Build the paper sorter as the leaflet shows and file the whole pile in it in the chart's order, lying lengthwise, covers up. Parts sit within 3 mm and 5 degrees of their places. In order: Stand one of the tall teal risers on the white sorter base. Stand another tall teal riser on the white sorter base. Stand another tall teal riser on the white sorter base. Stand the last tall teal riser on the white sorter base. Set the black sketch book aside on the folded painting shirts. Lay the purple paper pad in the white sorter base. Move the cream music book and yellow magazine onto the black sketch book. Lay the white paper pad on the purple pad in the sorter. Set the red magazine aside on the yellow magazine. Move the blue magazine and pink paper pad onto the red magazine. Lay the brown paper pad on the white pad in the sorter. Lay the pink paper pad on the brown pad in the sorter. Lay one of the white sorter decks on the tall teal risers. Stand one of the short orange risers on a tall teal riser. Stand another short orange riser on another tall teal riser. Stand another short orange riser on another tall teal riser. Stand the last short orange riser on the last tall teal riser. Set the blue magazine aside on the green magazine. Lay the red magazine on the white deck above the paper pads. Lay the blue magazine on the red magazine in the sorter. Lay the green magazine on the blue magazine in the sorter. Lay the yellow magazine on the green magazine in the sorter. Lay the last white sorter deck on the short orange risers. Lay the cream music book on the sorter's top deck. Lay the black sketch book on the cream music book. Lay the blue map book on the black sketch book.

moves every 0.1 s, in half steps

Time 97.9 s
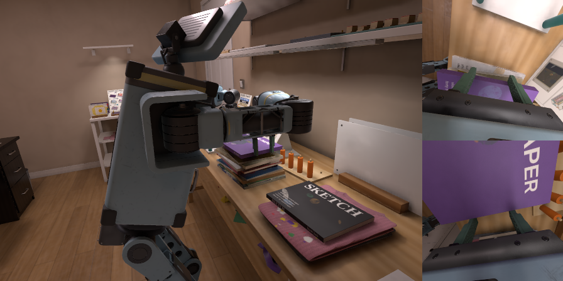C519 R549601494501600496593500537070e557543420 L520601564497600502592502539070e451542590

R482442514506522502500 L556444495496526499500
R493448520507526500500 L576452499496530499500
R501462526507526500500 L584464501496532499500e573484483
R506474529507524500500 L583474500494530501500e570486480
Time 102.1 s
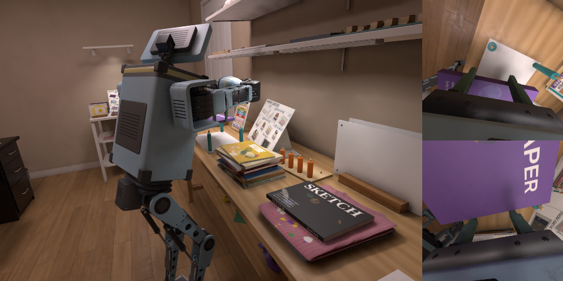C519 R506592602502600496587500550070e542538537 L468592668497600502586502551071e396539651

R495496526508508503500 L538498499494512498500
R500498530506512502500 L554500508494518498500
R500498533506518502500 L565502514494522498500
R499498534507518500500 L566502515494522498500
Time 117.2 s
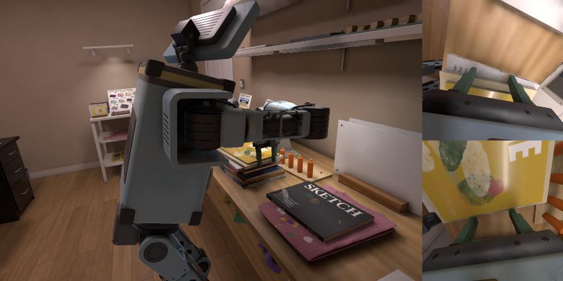C519 R552614493502600496589500546070e570550421 L517615560496600502588502547070e452546591

R490484517 L509484482
R492468514 L510468480
R496452502 L517454468
R500450483 L523452450e533484500
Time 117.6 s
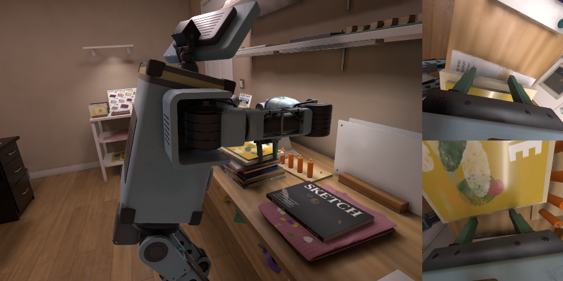C519 R553608491502600495589500546070e571547420 L518609558496600502588503547070e452545591

R511460458 L534462425
R521472438508500503500 L544474408494504495500
R525486426 L551486396494506495500
R528494423506500505500e516494409 L552494391
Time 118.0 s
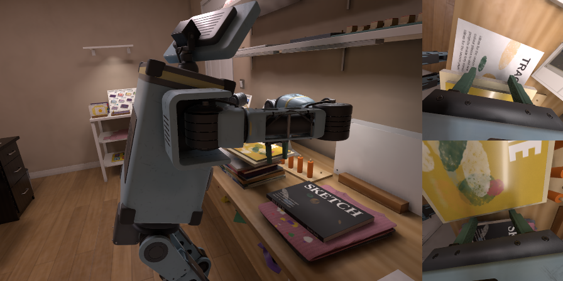C519 R560605474503600496589500545070e575545404 L526605541496600501589503546070e467545590

R526498422505500504500 L551500389
R526498422505502504500 L550500390495506494500e603508460
R526502422 L551500389e600506453
R526504422506502505500 L551502389494506495500e598508446
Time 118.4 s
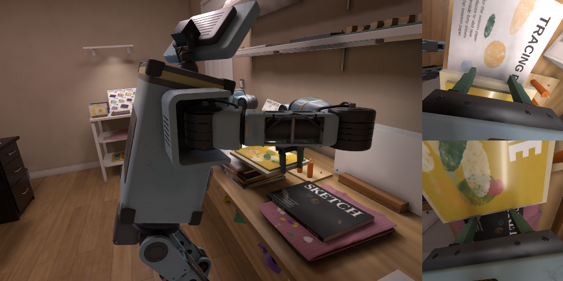C519 R569606454503600495590500544070e576544382 L536607522495600502589503545070e489547582

R526506422506502505500 L551504389494506495500
R527504425 L551504389493506492500
R527504425508502503500 L550504387493506492500
R525508424 L550504387492506494500
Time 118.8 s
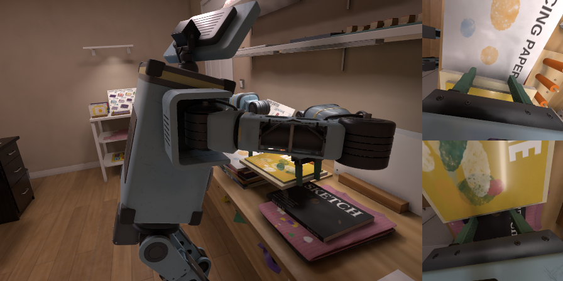C519 R577608433503600496591499542070e572545361 L545609502495600502590503543070e507550568

R525508424506502505500e466496422 L548506386492506494500
R527510425e463494427 L548508386e565506414
R528510426e461498433 L548508386492506494500
R528512426506502502500e458500436 L548508386
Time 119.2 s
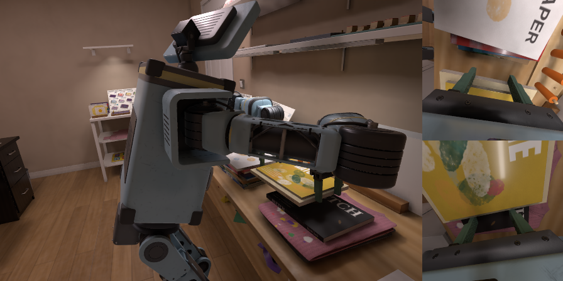C519 R585612413502600495591500540070e563544344 L555613482495600502591503542070e521552551

R527516428e459502444 L545512386
R527516430e460500450 L543512387
R522520444 L537516400
R516522462 L530520417
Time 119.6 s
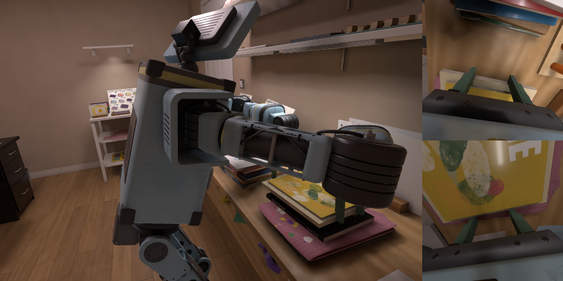C519 R592617395503600495592500540070e554545333 L562618465496600502591503541070e529555532

R505522486 L521520443
R497522508 L510518463
R494520518 L506514475
R492514521 L505510476
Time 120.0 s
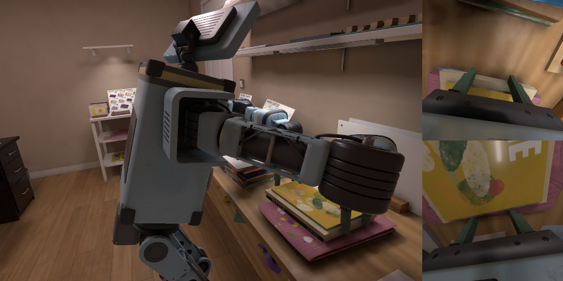C519 R593622391503600495592500540070e552546331 L564623461496600502591503541070e529559526

R492506521 L505504476
hold
hold
R496502509 L503502490
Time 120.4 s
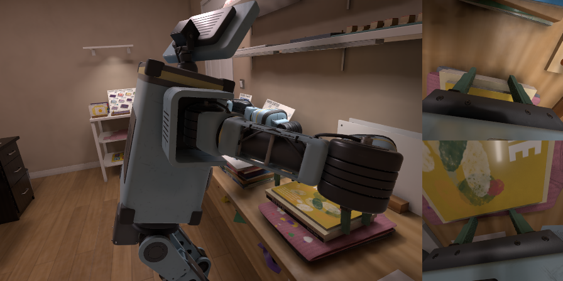C519 R593622391502600495592500540070e552546331 L564623461497600502591502541070e529559526

R500498497508498503500 L500498500
R503494490 L497494508
R505486486 L495486514
R504472491 L496474512
